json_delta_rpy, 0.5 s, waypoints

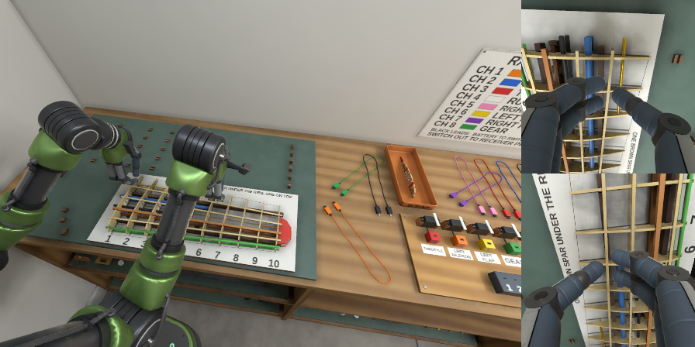R 531 -254 114, -5 0 -100, -98 -20 5, 8, tips 0 -13 146, 12 12 147, -12 12 147. L 494 -5 114, -5 1 -100, 99 14 -5, 7, tips 0 13 146, 12 -12 146, -12 -11 147. Base. Camera 224 -458 650, 59 17 -79, 33 -94 4

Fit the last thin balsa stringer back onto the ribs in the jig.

{"right": {"position": {"x": -37.9, "y": -8.0, "z": 21.3}, "rotation": {"roll": 1.0, "pitch": -4.7, "yaw": -0.3}, "grip": 0.38, "thumb": {"thumb_x": 0.0, "thumb_y": -23.8, "thumb_z": 0.0}, "index": {"index_x": 0.0, "index_y": 23.8, "index_z": 0.0}, "middle": {"middle_x": 0.0, "middle_y": 24.3, "middle_z": 0.0}}, "left": {"position": {"x": -37.9, "y": -7.7, "z": 21.4}, "rotation": {"roll": 0.8, "pitch": -5.1, "yaw": 0.0}, "grip": 0.38, "thumb": {"thumb_x": 0.0, "thumb_y": 24.6, "thumb_z": -0.4}, "index": {"index_x": 0.0, "index_y": -23.4, "index_z": 0.0}, "middle": {"middle_x": 0.0, "middle_y": -22.8, "middle_z": 0.0}}, "base": {"forward": 0.0, "left": -0.4, "turn_left": 0.0}}
